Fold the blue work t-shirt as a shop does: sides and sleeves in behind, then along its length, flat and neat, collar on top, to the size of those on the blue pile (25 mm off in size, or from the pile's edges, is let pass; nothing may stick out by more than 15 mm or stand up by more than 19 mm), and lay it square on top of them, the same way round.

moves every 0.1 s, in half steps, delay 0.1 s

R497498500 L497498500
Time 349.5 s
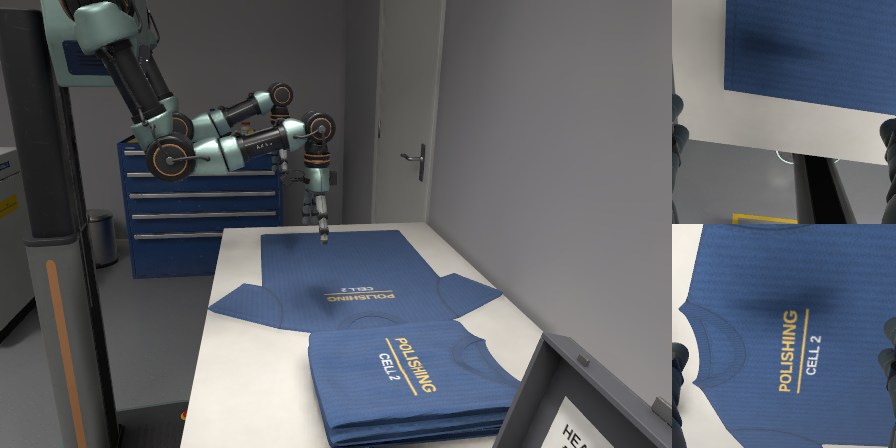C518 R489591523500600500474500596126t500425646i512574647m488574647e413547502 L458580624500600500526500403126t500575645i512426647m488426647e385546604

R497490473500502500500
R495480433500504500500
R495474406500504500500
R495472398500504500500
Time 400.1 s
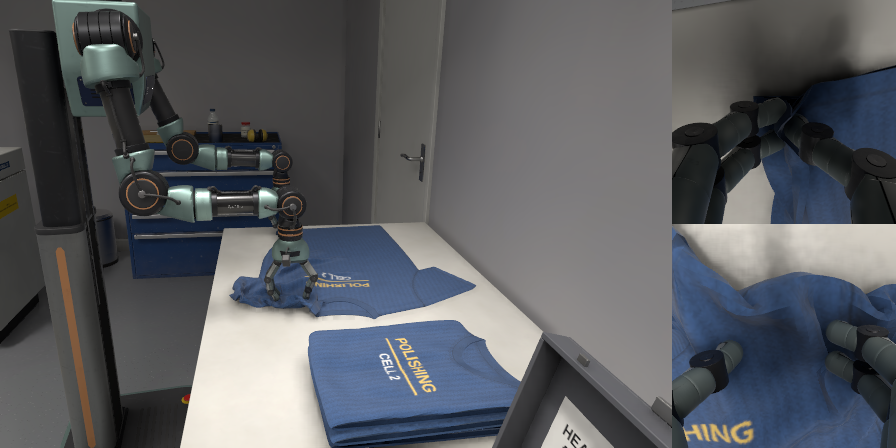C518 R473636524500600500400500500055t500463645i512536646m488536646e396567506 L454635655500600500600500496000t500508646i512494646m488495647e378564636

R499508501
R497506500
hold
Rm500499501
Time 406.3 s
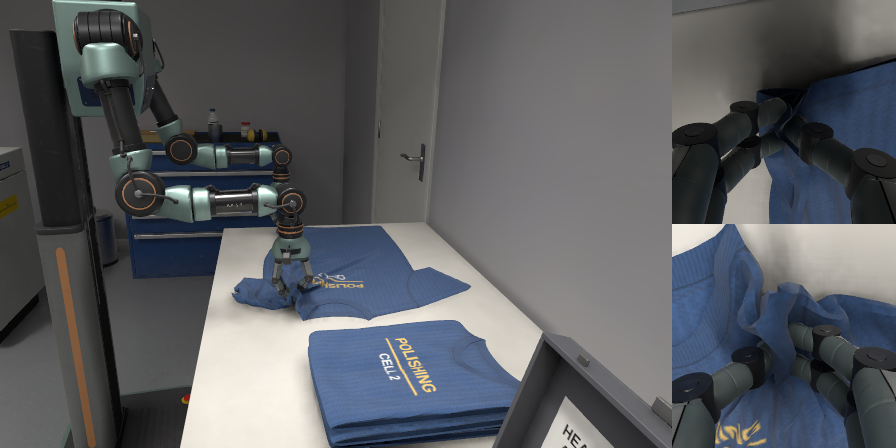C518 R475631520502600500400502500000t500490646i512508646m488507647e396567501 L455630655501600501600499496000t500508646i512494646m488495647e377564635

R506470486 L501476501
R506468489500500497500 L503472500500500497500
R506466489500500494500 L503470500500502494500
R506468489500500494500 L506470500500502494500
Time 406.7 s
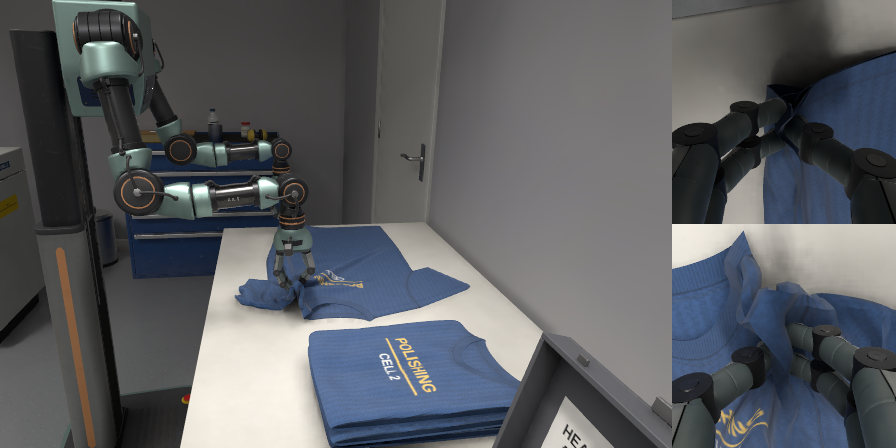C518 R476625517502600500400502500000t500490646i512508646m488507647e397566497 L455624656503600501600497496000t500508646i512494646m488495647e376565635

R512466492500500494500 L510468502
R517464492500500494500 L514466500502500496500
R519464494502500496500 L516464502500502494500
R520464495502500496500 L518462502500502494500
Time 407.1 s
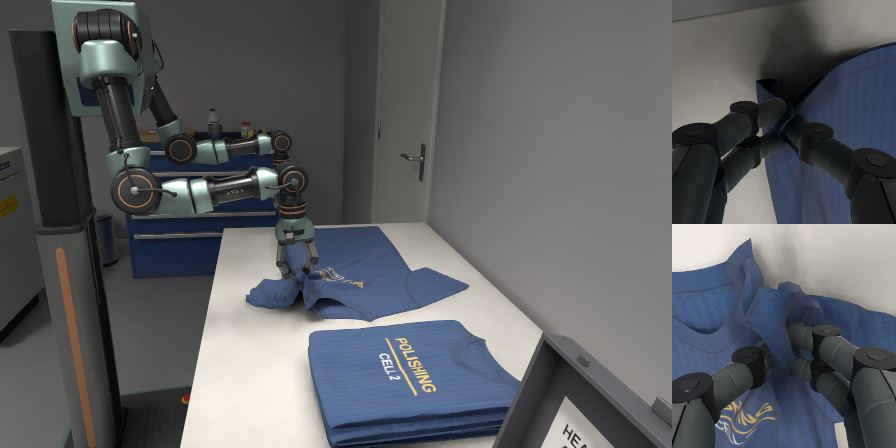C518 R479618515507600501400507500000t500490646i512508646m488507647e398564494 L458618656506600501600494495000t500508646i512494646m488495647e377564635

R520462495500500494500 L518460502500500494500
R521462496502500493500 L520460501500500494500
R521462496 L518462502502502496500
R511476498500500497500 L511476503
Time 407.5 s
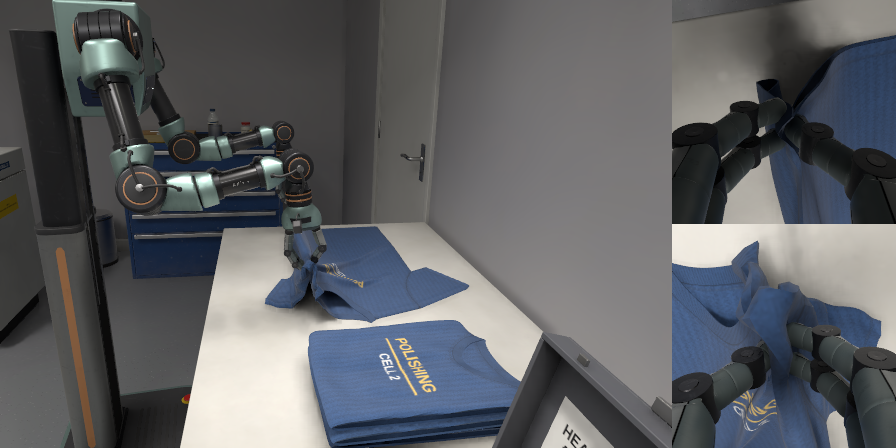C518 R484610514511599502401511500000t500490646i512508646m488507647e402563491 L462610656510599501599490494000t500508646i512494646m488495647e380563635

L504490502501500499500
hold
hold
hold
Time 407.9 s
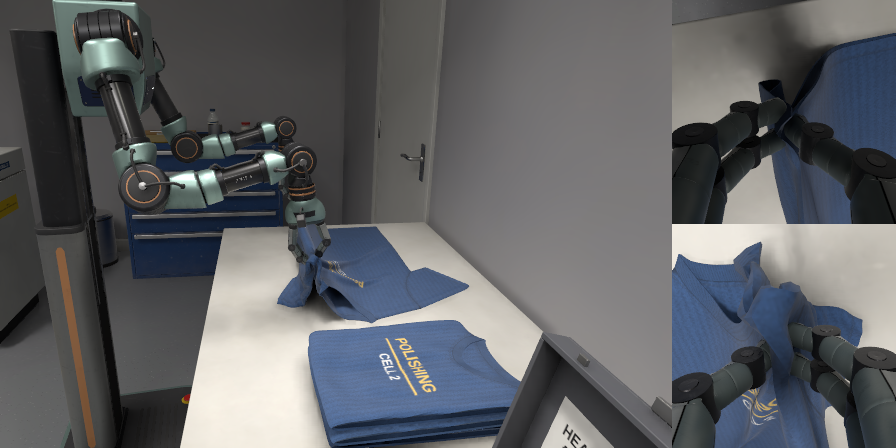C518 R486607514512599502401512500000t500490646i512508646m488507647e403562490 L464607656511599502599489494000t500508646i512494646m488495647e382563635

hold
L496500501
hold
hold
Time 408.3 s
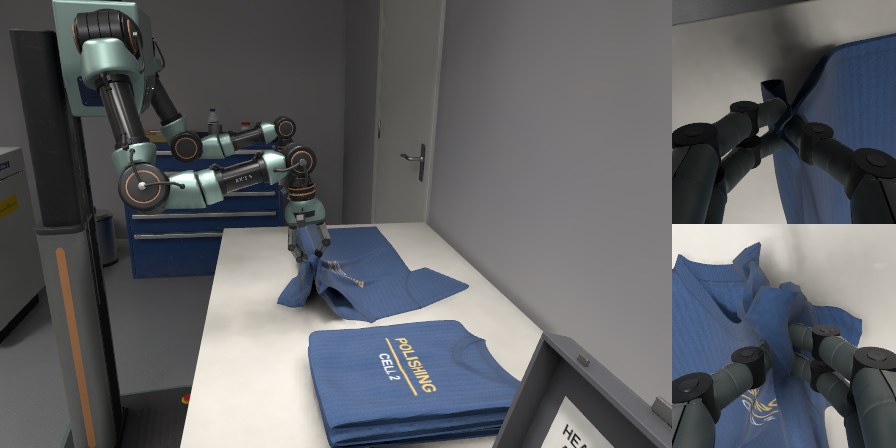C518 R486607514512599502401512500000t500490646i512508646m488507647e403562490 L464607656511599502599489494000t500508646i512494646m488495647e381563635

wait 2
R501496501 L500496503
R508486506500500497500 L505484509500500497500
R515474513 L512472513
R519470515500500497500 L516468515500500494500
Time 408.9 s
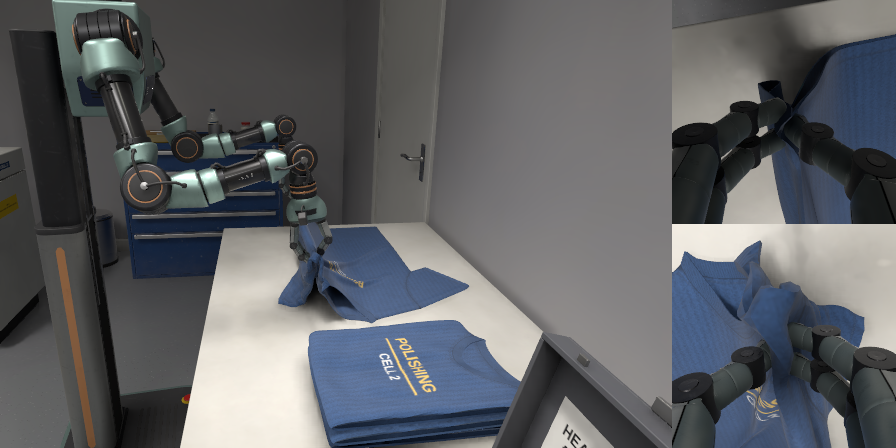C518 R488605514513599502401513500000t500490646i512508646m488507647e404562491 L465605657513599502599488494000t500508646i512494646m488495647e382562636

R521470516500500494500 L519466515
R521470513 L518466516502500496500
R521470513502500496500 L516466515502500496500
R521470513502500496500 L518466513500500494500
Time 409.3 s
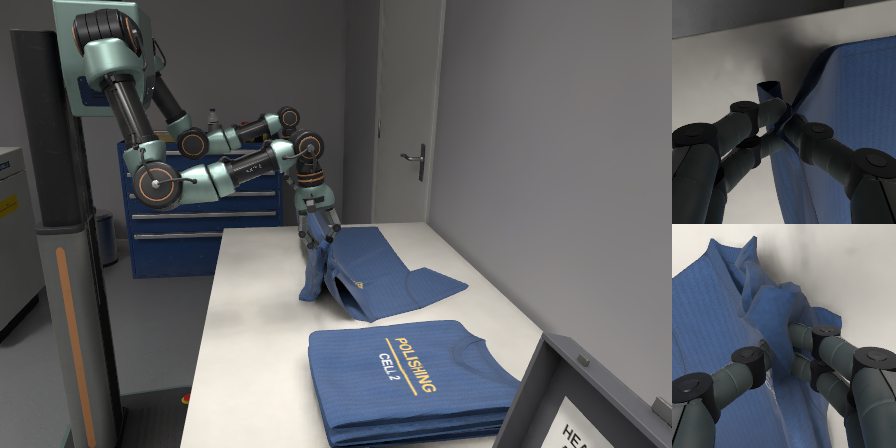C518 R493599518516599502401516500000t500490646i512508646m488507647e408561495 L470598660516599503599485494000t500508646i512494646m488495647e385560639

R521470513500500494500 L519466512
R521470513500502494500 L518468513500500497500
R524470514 L518468513500500494500
R525472512500500494500 L519466512500500494500
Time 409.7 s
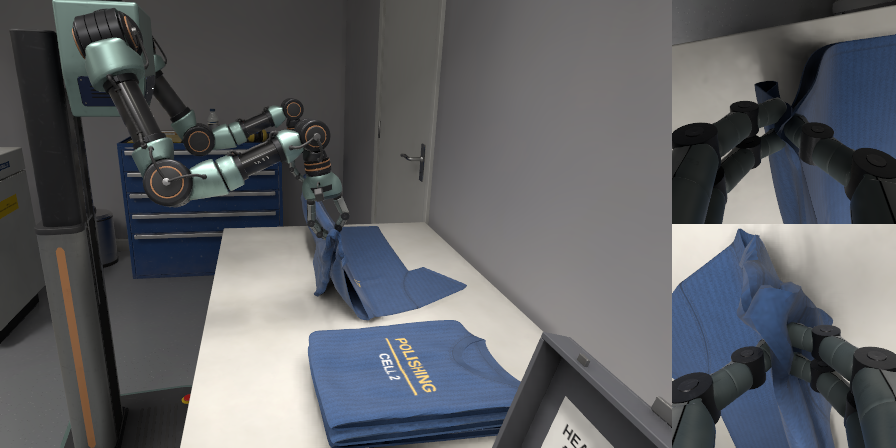C518 R498593521519598503402519500000t500490646i512508646m488507647e413560498 L474591663518598503598482493000t500508646i512494646m488495647e390558641

R522472512 L521466511500500494500
R522470512500500494500 L519466512502500493500
R524472511502500493500 L519468512
R524472511502500493500 L519468512502500496500
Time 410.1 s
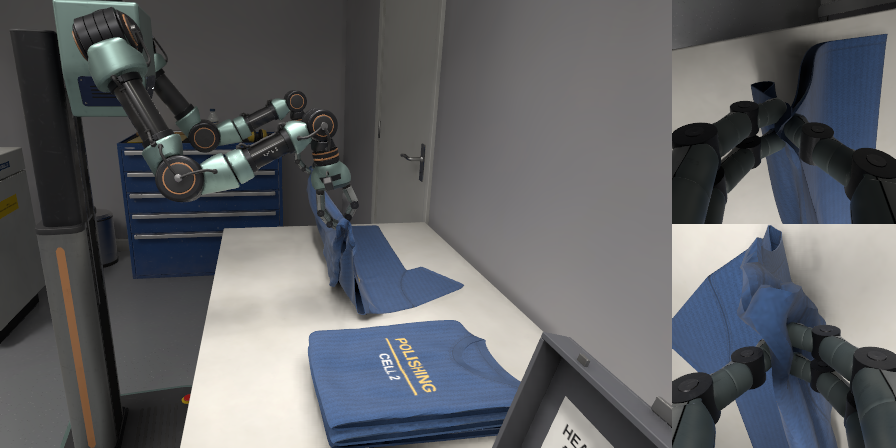C518 R504587524523597503403523500000t500490646i512507646m488507647e418559502 L479584666523597504597478493000t500508646i512494646m488495647e393555644

R524472511500500494500 L521468511500500494500
R524472511500500494500 L521470511502500493500
R524472511500500494500 L521468511502500493500
R525472509500500494500 L521468511500500494500
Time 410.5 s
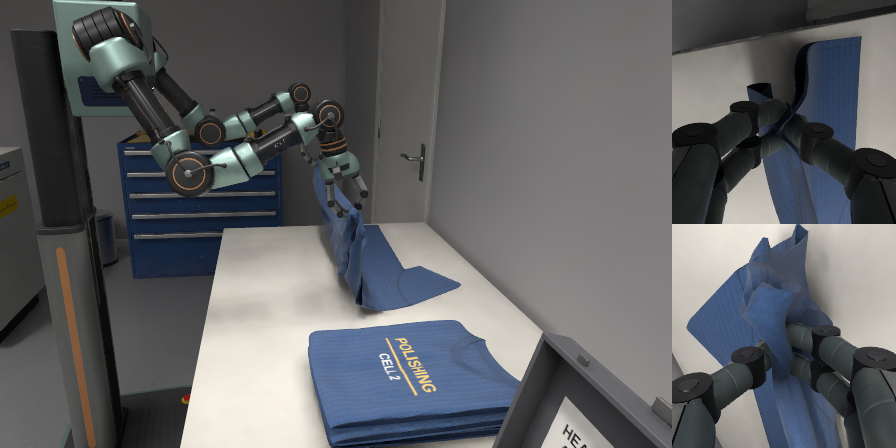C518 R510582526526596504404526500000t500490646i512507646m488507647e422557505 L485578668526596504596474493000t500508646i512494646m488495647e397552646

R524474508500500494500 L520470509500500494500
R514484506502500496500 L513482505
L501492501
hold
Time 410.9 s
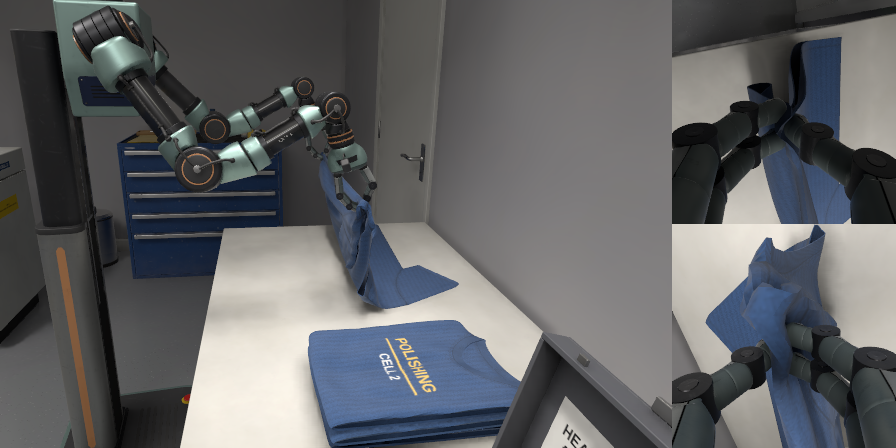C518 R514578528529596505404529500000t500490646i512507646m488507646e426554507 L489573670529596504596471493000t500508646i512494646m488495647e401548647

R496496498
hold
hold
hold
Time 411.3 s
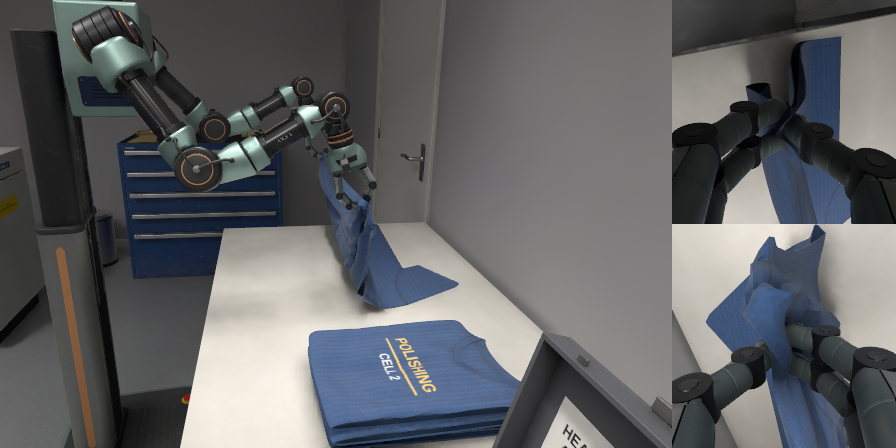C518 R514578528529595505404529500000t500490646i512507646m488507646e426554507 L489573669529596505596471493000t500508646i512494646m488495647e401549647

R496496498
R496496498 L497498500
hold
hold
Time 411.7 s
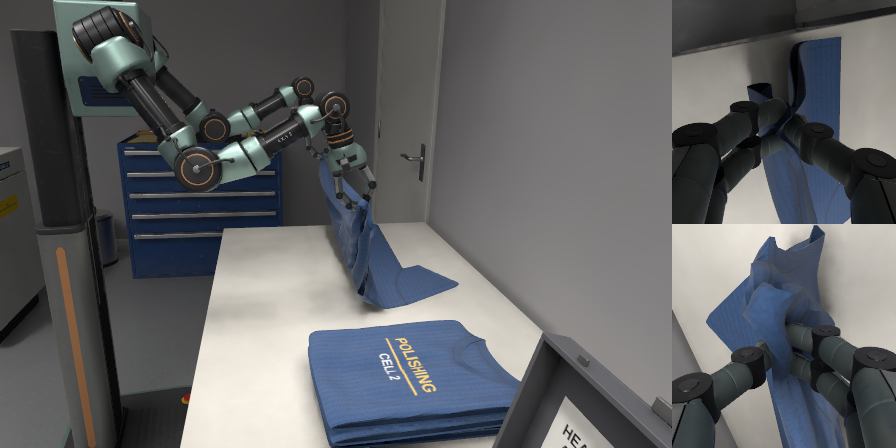C518 R514578527529595505404529500000t500490646i512507646m488507646e426555507 L489573669529596505596471493000t500508646i512494646m488495647e401549647

hold
hold
hold
hold
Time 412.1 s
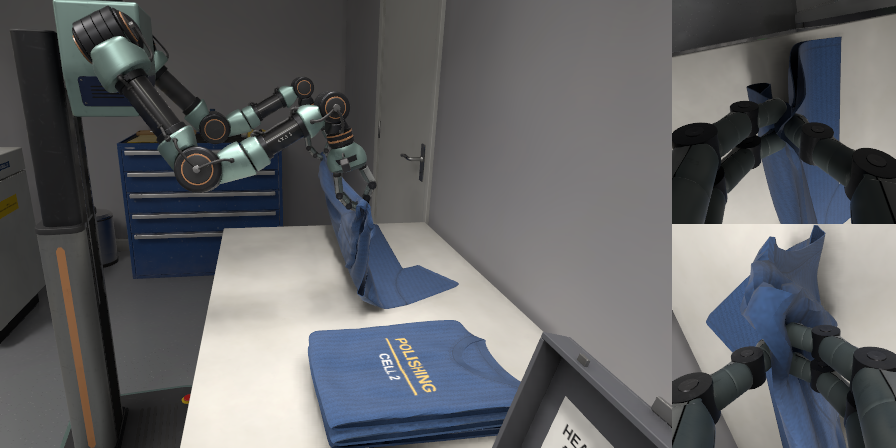C518 R514578527529595505404529500000t500490646i512507646m488507646e426555507 L489573669529596505596471493000t500508646i512494646m488495647e401549647

hold
hold
R480504497500500497500 L479506498500500497500
R465510495500500494500 L462514495502500496500
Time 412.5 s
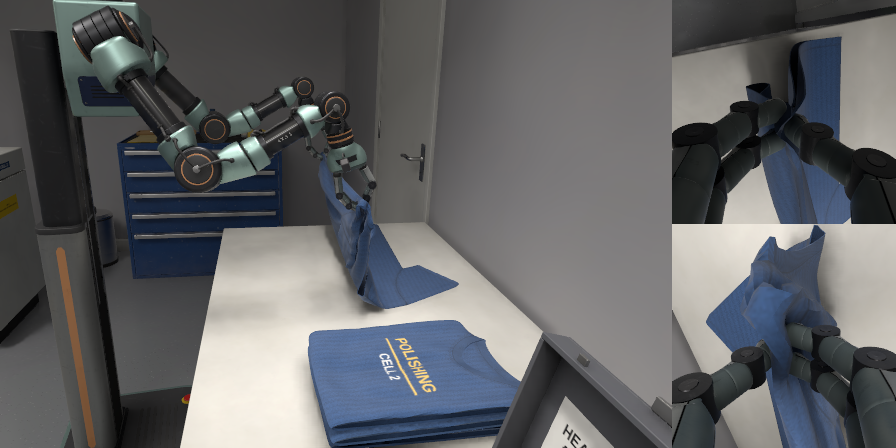C518 R514578527530595505404530500000t500490646i512507646m488507646e426555507 L488573669529595504595471493000t500508646i512494646m488495647e401549647

R456514494500500494500 L453518494500500494500
R458514493500500494500 L456516494502500493500
R462518495502500493500 L461522496502500493500
R466520493502500493500 L463524496502500493500
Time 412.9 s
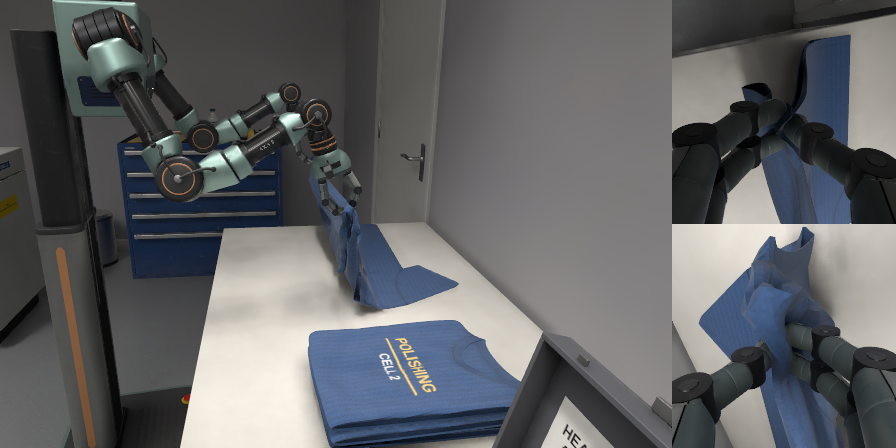C518 R505582526534594505406534500000t500490646i512507646m488507646e417559503 L479578668534594506594467493000t500508646i512494646m488495647e391556646

R465522495502500493500 L463524496502502493500
R465520495502500493500 L463524496502502493500
R465520495502500493500 L463524496502502493500
R465522495500500492500 L462526495502502493500
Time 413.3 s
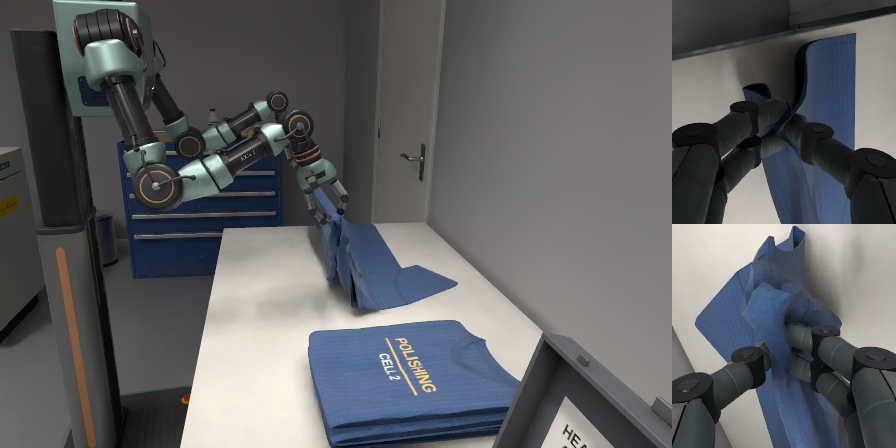C518 R498587525539592506408539501000t500490646i512507646m488507646e407563498 L472584667538592506592462491000t500508646i512494646m488495647e380562645

R466524496500500492500 L465526495502502493500
R466526496502500493500 L466526496502502493500
R468526495502500493500 L466528496503502492500
R469526493502500493500 L466528496503500492500
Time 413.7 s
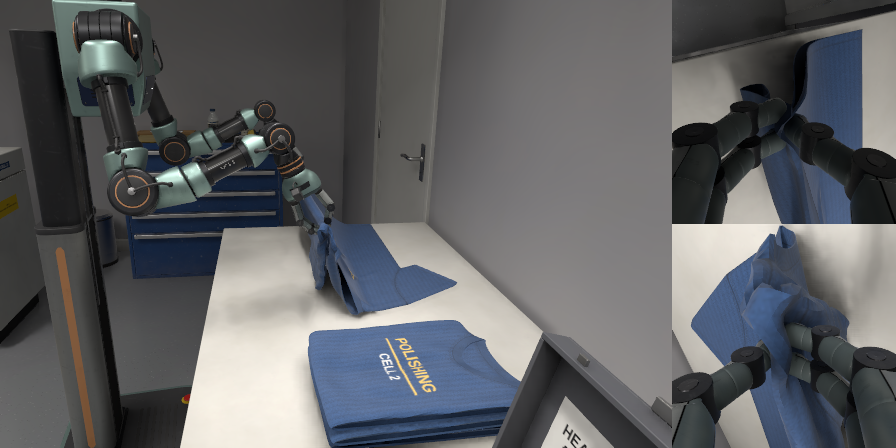C518 R491593524544590507410544501000t500490646i512507646m488507646e396565493 L465590666543590507590457489000t500508646i512494646m488495647e369566645

R469528493502500493500 L468530495502500493500
R469528496500500492500 L469530496500502492500
R469530496500500492500 L469532496500502492500
R469530496502500493500 L469532496502502493500
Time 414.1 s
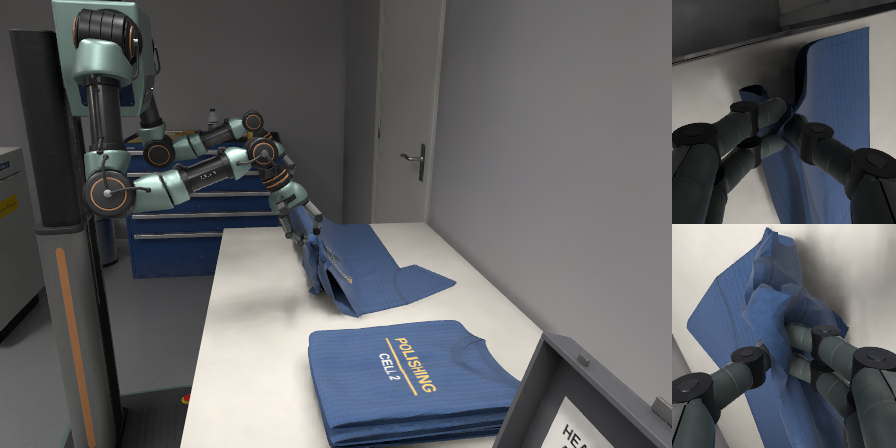C518 R485599523549587507413549501000t500490646i512507646m488507646e385565490 L458597665549587508587452488000t500508646i512494646m488495647e356568644

R470532495502500493500 L469534496502502493500
R473534495502500490500 L472534496503502492500
R475536496502500490500 L475536496503502492500
R475532496502500493500 L475534496502500493500
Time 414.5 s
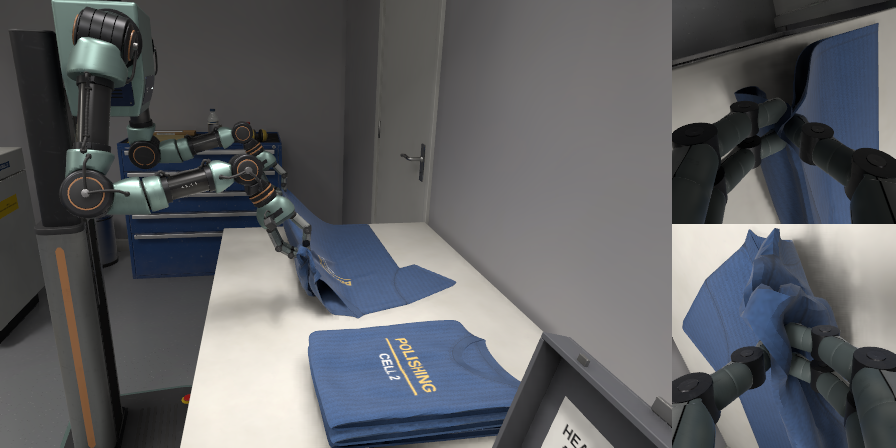C518 R479607522554584508416554502000t500490646i512507646m488507646e375565488 L452604664554584508584448486000t500508646i512494646m488495647e345568643

R483520497 L483520499502500496500
L493506501
hold
hold
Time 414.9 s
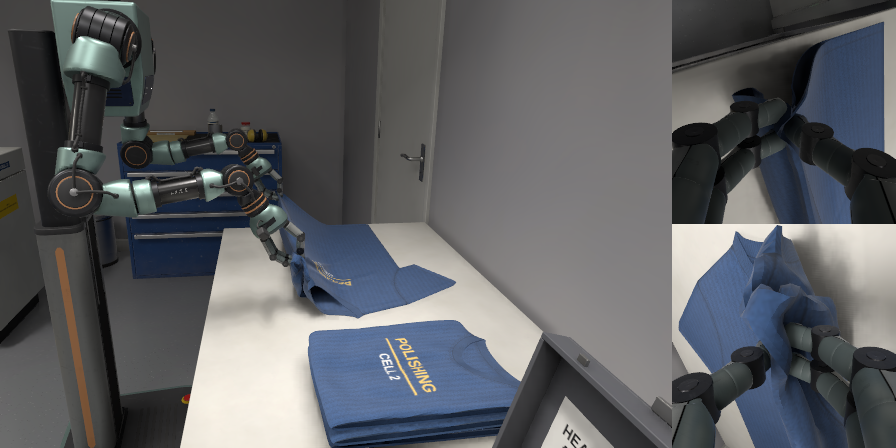C518 R477610522556583509417556502000t500490646i512507646m488507646e370564488 L450608664556583509583446485000t500508646i512494646m488495647e340568642

hold
R497496500
L497496500
L499496499
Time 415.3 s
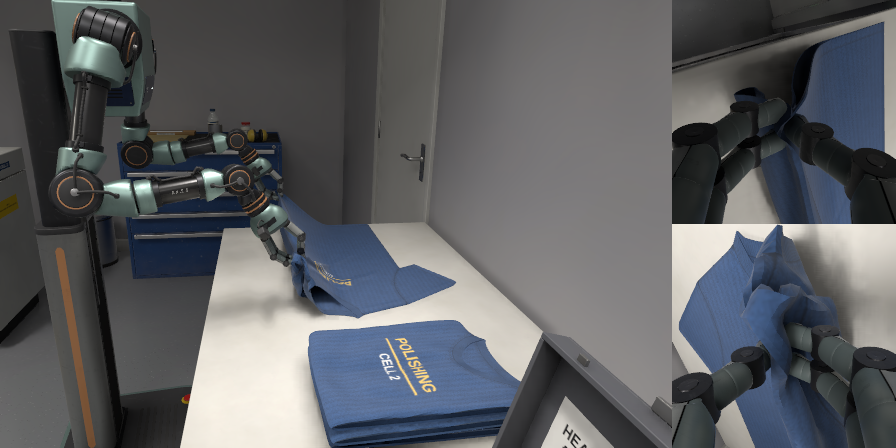C518 R477610522556583509417556502000t500490646i512507646m488507646e370564488 L450608664556583509583446485000t500508646i512494646m488495647e340568642

hold
hold
L497498500
hold
hold
